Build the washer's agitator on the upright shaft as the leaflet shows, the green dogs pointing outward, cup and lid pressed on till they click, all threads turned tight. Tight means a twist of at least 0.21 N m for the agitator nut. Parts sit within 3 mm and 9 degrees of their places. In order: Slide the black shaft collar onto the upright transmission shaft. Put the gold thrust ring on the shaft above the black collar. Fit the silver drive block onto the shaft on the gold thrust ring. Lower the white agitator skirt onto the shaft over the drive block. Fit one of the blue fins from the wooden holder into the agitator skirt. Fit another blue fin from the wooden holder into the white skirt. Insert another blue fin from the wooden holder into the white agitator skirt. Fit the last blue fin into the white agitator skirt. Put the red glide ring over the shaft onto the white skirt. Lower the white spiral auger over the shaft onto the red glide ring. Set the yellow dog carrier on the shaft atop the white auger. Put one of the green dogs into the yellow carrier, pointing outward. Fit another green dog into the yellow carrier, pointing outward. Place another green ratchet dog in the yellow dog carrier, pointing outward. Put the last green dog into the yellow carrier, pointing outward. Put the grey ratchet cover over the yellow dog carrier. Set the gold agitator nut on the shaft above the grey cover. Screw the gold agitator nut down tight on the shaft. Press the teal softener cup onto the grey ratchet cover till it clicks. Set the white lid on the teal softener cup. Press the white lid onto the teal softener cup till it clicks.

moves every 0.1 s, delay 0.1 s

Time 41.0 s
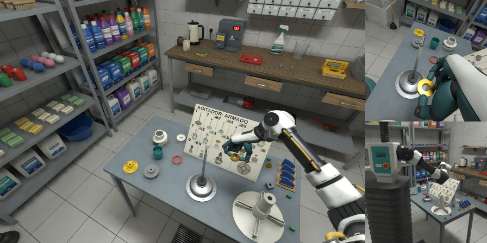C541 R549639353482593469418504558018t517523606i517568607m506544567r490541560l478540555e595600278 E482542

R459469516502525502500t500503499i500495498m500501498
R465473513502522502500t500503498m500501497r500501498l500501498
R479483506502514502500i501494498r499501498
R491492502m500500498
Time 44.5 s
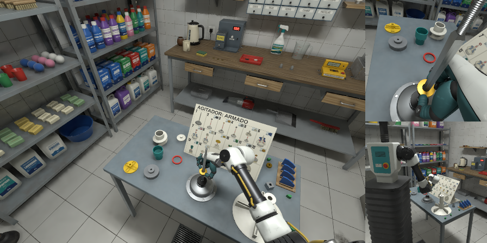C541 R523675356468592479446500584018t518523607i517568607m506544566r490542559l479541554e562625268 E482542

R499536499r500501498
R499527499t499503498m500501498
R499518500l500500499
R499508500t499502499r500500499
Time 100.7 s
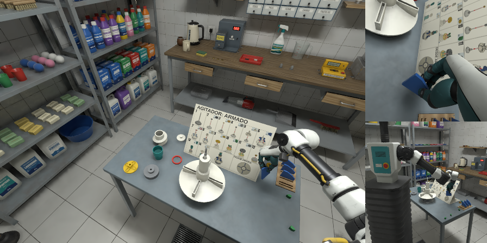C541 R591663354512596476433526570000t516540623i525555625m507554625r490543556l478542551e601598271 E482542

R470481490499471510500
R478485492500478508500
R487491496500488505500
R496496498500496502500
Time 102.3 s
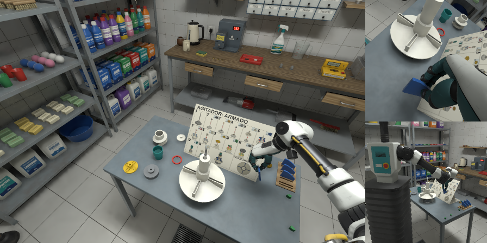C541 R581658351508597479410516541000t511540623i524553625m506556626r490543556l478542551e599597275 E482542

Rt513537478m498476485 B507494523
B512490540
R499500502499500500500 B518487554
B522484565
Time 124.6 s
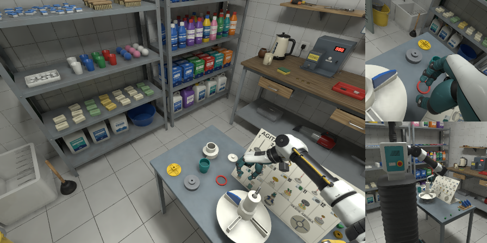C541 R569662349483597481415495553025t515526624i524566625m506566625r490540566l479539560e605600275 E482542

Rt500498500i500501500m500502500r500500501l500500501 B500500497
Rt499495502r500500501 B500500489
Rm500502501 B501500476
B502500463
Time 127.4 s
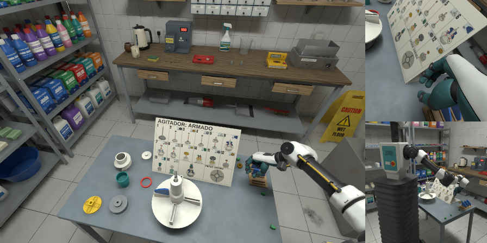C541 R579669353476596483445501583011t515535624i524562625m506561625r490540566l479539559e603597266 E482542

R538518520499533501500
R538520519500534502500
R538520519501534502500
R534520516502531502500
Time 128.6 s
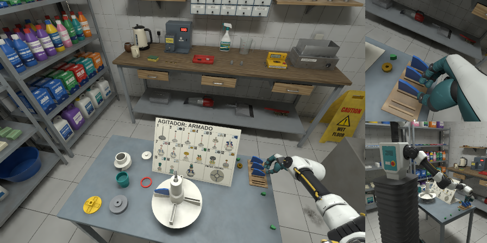C541 R605684367467594507521500598014t515532624i524562626m507562625r490540566l478539560e594606269 E482542

R498498499
R495503501
R489511504
R483517506
R483518506
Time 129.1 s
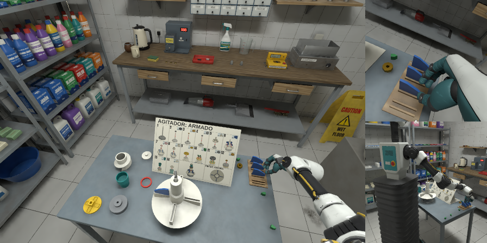C541 R604686368467594507521500598014t515532624i524562626m507562625r490540566l478539560e592607271 E482542

R486515504
R490513502
R492508501
R496503500
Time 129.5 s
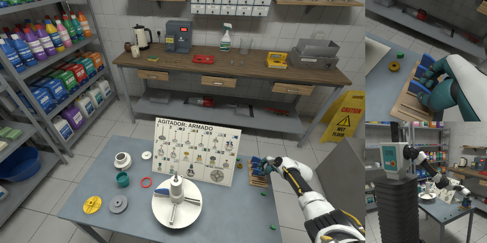C541 R599693369466594507521500598014t515532624i524562626m507562625r490540566l478539560e585611275 E482542

hold
hold
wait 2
Rt500505500i500494500m500495500
hold
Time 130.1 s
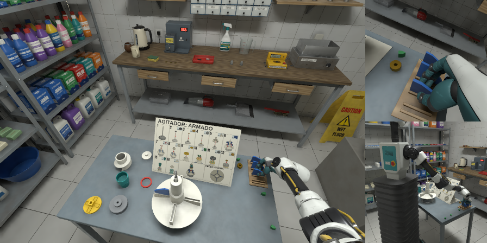C541 R598695370467594507521500598014t515532624i524561626m507562625r490540566l478539560e584611277 E482542

Rt500505500i500493499m500495500
Rt500504500i500493499m500495500
Rt500501500i500497500m500495500
Rt500500499i499500500m500497500
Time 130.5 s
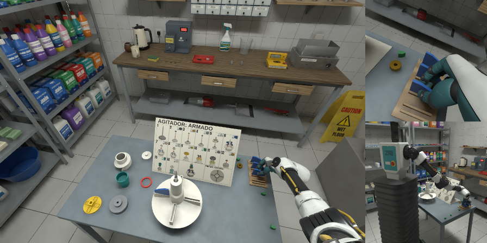C541 R598695370467594507521500598003t515536625i524554626m507555626r490540566l478539560e584611277 E482542

Rt502518494i498492497m499493496r500500499l501500498
Rt504534484i496484493m498487492r500500497
Rt506543475i495478489m498481488l501500497
Ri495478488m499481487r500500497
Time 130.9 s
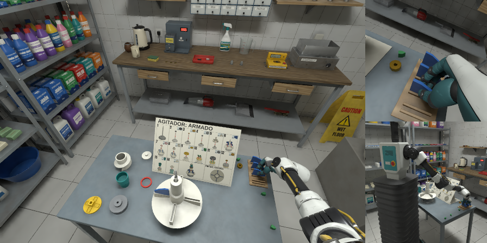C541 R598695370467594507521500598000t515539624i523554626m504554625r490540564l479539558e584611277 E482542

Ri495477488m500480487r500500497l501500497
Rt506540476r500500497
Rm498481488r500500497l500501498
Rr500501497l500500498
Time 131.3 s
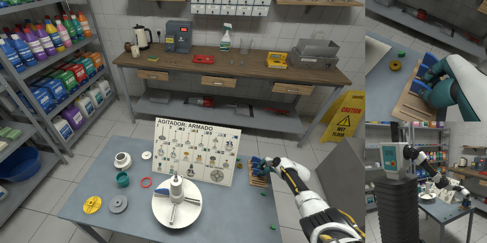C541 R598695370467594507521500598000t515539624i524553626m507554625r490540560l479539555e584611277 E482542

hold
R498496498r500501498l500501498
R499485498
R497473498500499500500
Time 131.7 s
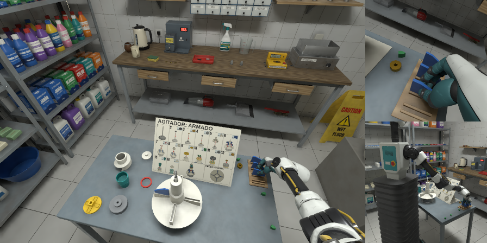C541 R598694370467594507521500598000t515539624i524553626m506554625r490541558l479540553e584611276 E482542

R488462493500494500500r499501499l500501499
R474458486499487501500
R460460479498480503500
R451466476498476504500r500501499l500501499
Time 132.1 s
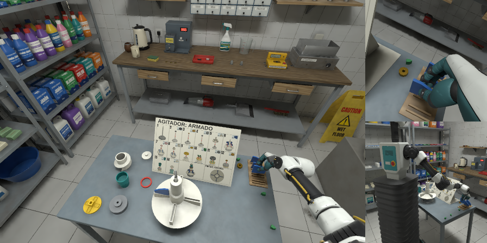C541 R594683368466594504514500599000t515539624i524553626m506554625r490542557l478541552e592608268 E482542

R444472475499473504500
R440476477500472504500
R438479480502471504500
R437480484504472504500
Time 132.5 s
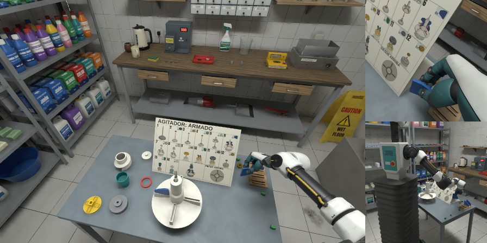C541 R572671358463592490477502597000t515539624i524553626m506554625r490542556l478542551e599603262 E482542

R435482486506472504500
R434483489507472504500
R434484490508472504500
R434485491509473505500
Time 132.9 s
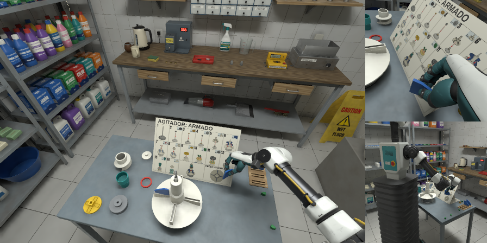C541 R548665352464592483444493582000t515539624i524553626m506554625r490542556l478542551e594608263 E482542

R435486491510475506500
R434486491511475507500
R435487490512475507500
R436490490513476508500
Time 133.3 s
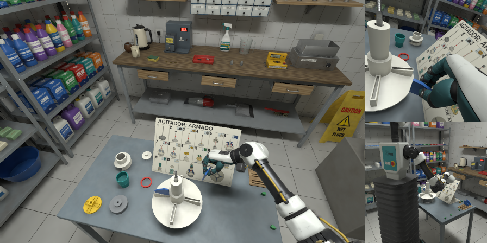C541 R523660349463591484421478557000t515539624i524553626m506554625r490542556l478542551e580618267 E482542

R441496490513478508500
R449503491513481507500
R466512493510488505500
R483519495507495502500
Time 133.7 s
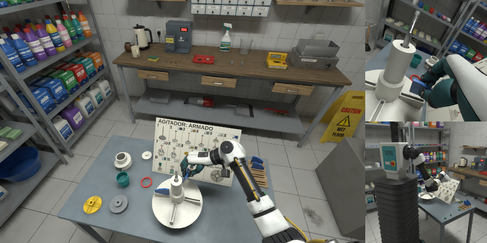C541 R502660346458590488411463528000t515539624i524553626m506554625r490542556l478542551e562625270 E482542

R495515497503499501500
hold
hold
R500498500
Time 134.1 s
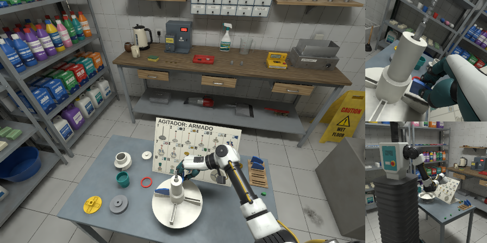C541 R500665345457590491411460524000t515539624i524553626m506554625r490542556l478542551e558626269 E482542

hold
R499500500500500499500
R499502500
R499505500499499499500
R499506500499499498500
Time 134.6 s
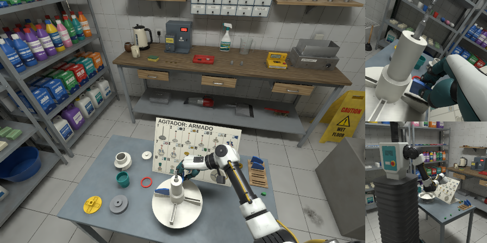C541 R500666346458590491411461524000t515539624i524553626m506554625r490542556l478542551e557626269 E482542

R500505500t505540477i494477488r500501500
R501502499
R503500498
R503500498
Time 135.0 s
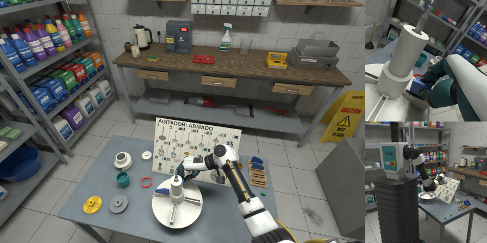C541 R500668346459591490410463524000t515539624i524553626m506554625r490543556l478542551e556626270 E482542

R500500498499499495500
R494499500497499486500
R488498501495500478500
R485499503494501474500
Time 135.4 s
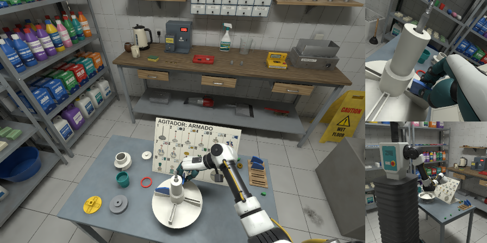C541 R500668346469594487407473524000t515539624i524553626m506554625r490543556l478542551e553626271 E482542

R487499502495500478500
hold
R498498499499500496500
hold
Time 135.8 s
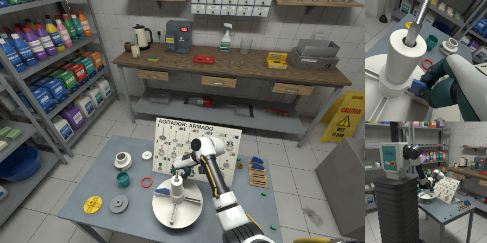C541 R498669346492598481403497525000t515539624i524553625m506554625r490543556l478542551e539626274 E482542

hold
hold
hold
R498498499
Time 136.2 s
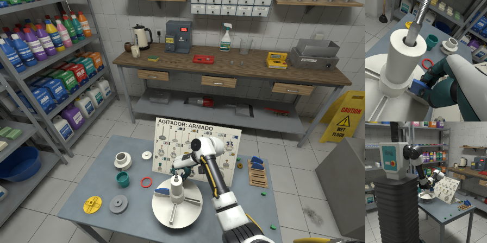C541 R497668346492598481403497526000t515539624i524553625m506554625r490543556l478542551e538626274 E482542

R497497498
R497495498
R497495497
hold
